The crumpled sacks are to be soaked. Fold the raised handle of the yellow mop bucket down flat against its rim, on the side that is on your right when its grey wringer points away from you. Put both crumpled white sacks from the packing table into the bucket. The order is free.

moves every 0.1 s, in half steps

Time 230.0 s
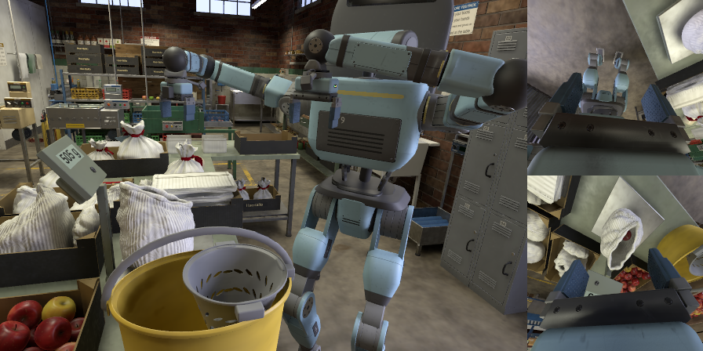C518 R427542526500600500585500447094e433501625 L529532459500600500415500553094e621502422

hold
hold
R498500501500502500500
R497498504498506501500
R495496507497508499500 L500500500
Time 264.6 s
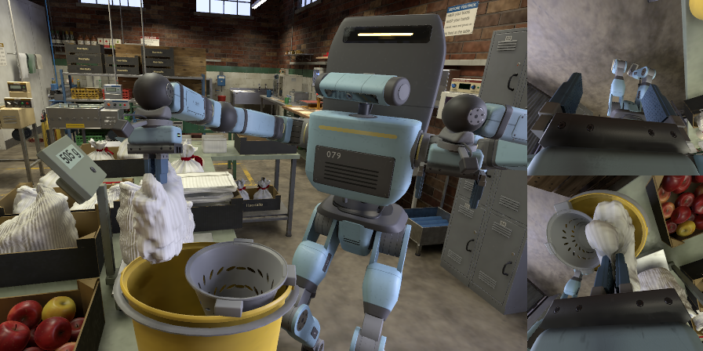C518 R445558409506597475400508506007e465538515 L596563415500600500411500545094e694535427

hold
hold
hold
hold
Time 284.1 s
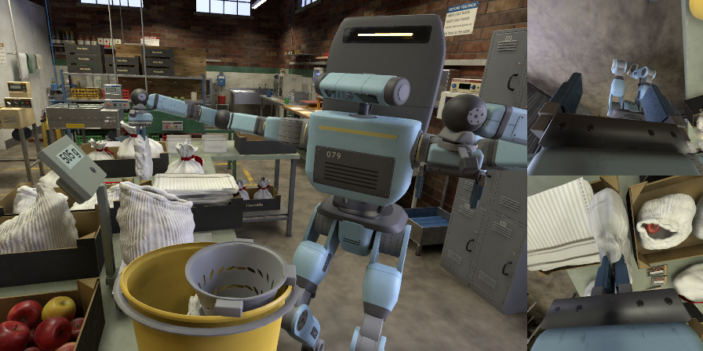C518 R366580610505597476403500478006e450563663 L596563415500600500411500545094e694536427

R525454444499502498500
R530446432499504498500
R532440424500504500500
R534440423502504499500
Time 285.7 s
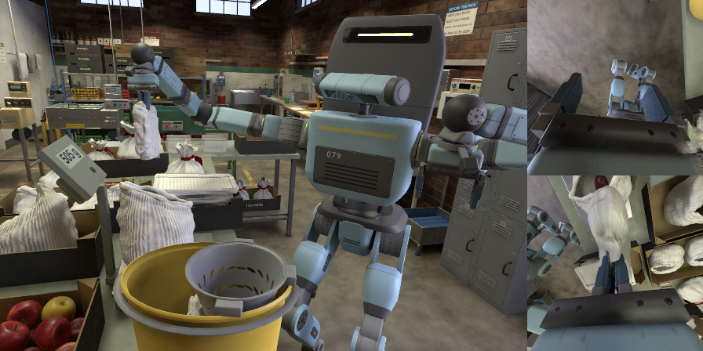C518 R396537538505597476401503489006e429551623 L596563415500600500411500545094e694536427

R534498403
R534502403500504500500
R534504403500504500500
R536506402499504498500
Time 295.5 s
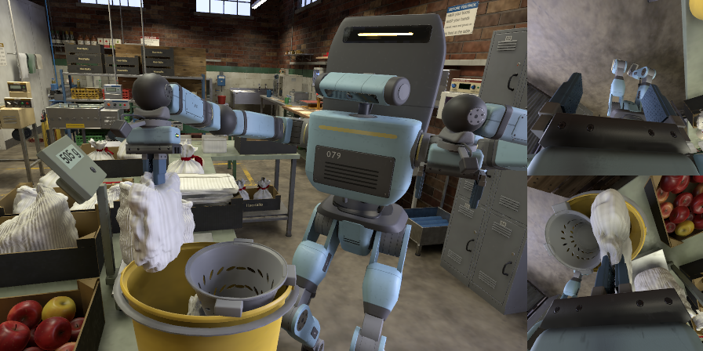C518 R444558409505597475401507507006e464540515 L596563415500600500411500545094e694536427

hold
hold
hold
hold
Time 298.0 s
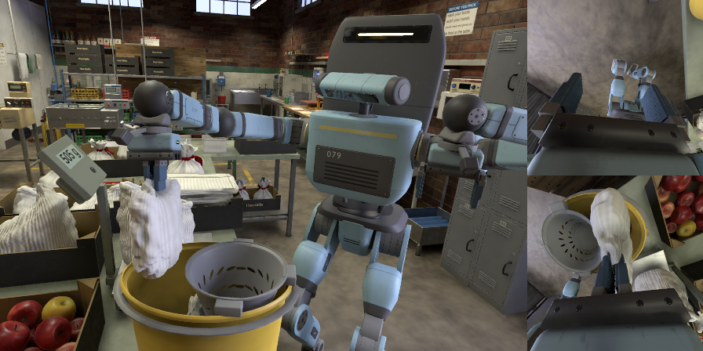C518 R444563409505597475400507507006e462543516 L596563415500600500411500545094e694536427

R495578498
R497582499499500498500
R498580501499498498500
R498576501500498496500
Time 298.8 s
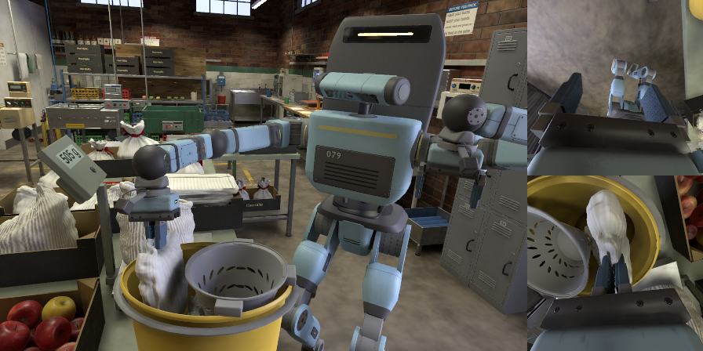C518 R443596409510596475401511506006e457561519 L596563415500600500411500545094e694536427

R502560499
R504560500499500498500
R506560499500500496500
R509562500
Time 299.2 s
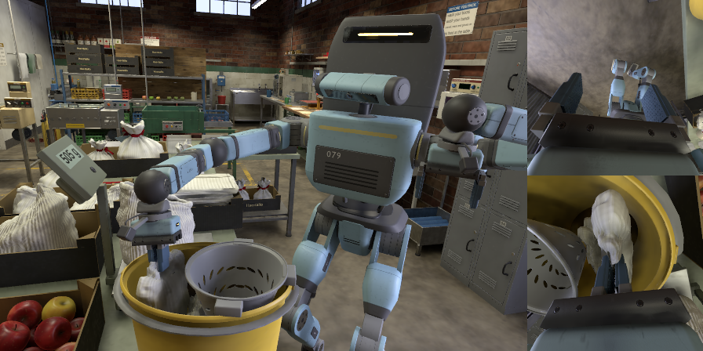C518 R444610409512596475401514506006e457569519 L596563415500600500411500545094e694536427

R511560499499500498500
R511554499499500498500
R513548500500500496500
R513544500
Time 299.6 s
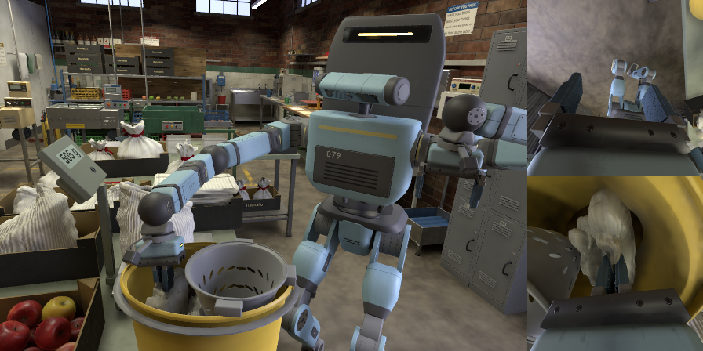C518 R447623409514596475402516506006e458575519 L596563415500600500411500545094e694536427

R512538498499500498540
R508524498499500498540
R503506501500500500540
R501498502500500500540
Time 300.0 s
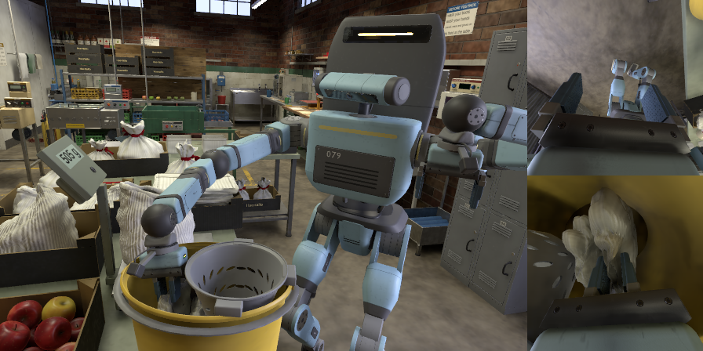C518 R448628409515596475402517506031e458578519 L596563415500600500411500545094e694536427

R500498500500500500531
hold
hold
hold
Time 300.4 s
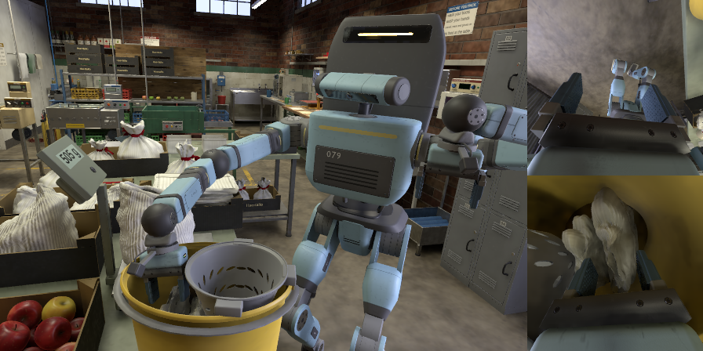C518 R448628409515596475402517506062e458578519 L596563415500600500411500545094e694536427

hold
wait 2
R494478501
R485454501499502503500
R483436502500502504500
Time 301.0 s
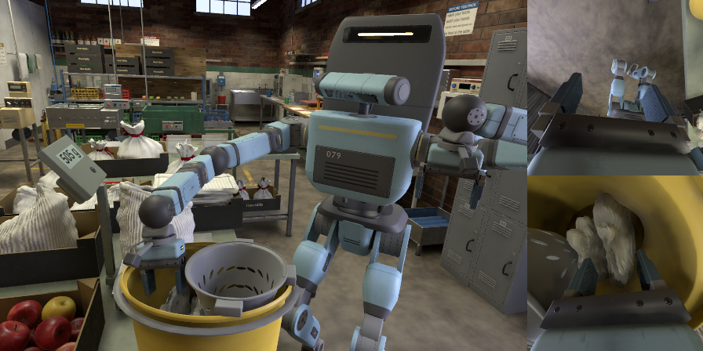C518 R446621409514596474402516507062e457575520 L596563415500600500411500545094e694536427

R483426502500500504500
R486416503500500504500
R489412506502500504500
R492406506502500504500
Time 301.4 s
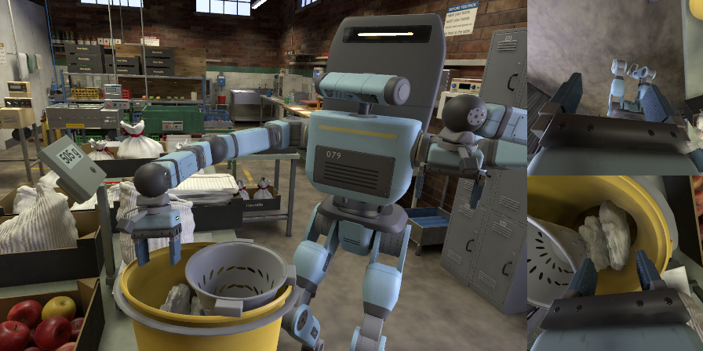C518 R443602410511596475401513507062e456566520 L596563415500600500411500545094e694536427

R494402510499500503532
R500404521499500503500
R509410534502500504500
R521422552
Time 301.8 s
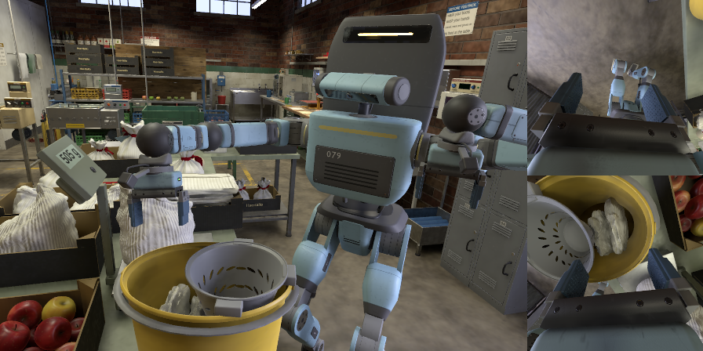C518 R445581416508597475401510507094e452556524 L596563415500600500411500545094e694536427

R531436567
R535454579
R540466583
R540472580
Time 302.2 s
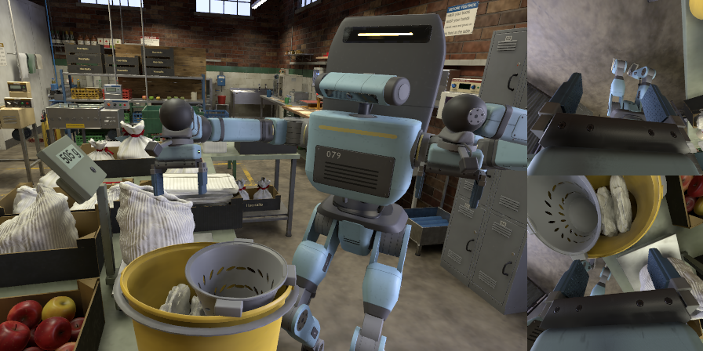C518 R452571433508596475401510507094e441553539 L596563415500600500411500545094e694536427

R539474574
R531480558e477488551
R523486542e485490535 Le501494502
R512492523
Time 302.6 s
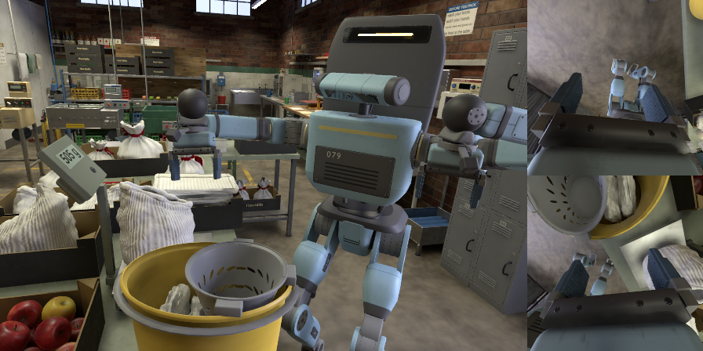C518 R458567445508596475401510507094e435551550 L596562415500600500411500545094e694535427

hold
hold
R501502497
hold
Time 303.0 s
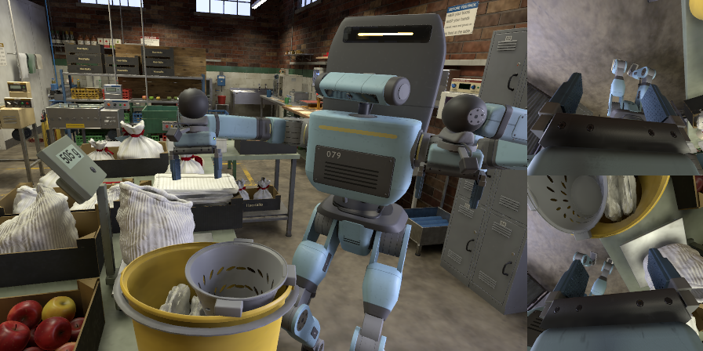C518 R458567446508597475401510507094e435551551 L596563415500600500411500545094e694535427

hold
hold
hold
hold
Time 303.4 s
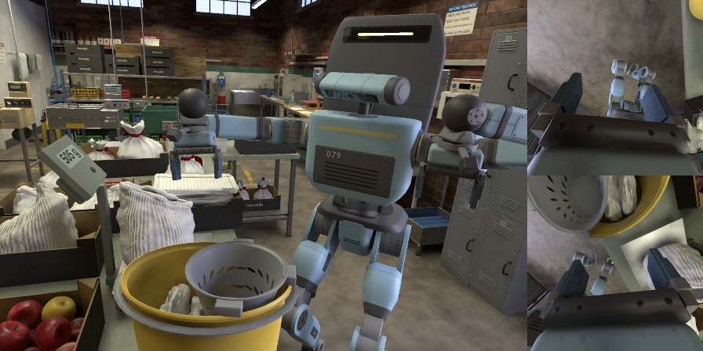C518 R458567446508597475401510507094e435551551 L596563415500600500411500545094e694535427

hold
hold
hold
hold
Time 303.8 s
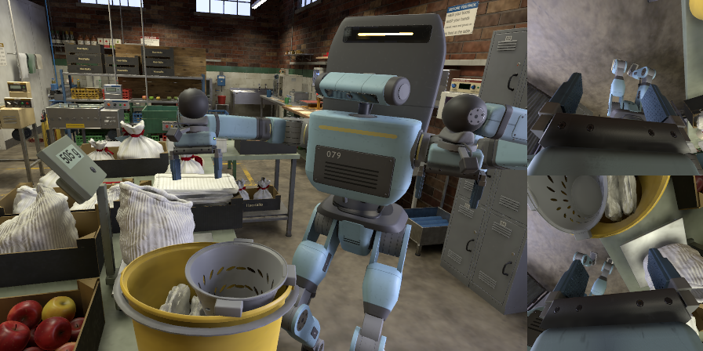C518 R458567446508597475401510507094e435551551 L596563415500600500411500545094e694535427

done
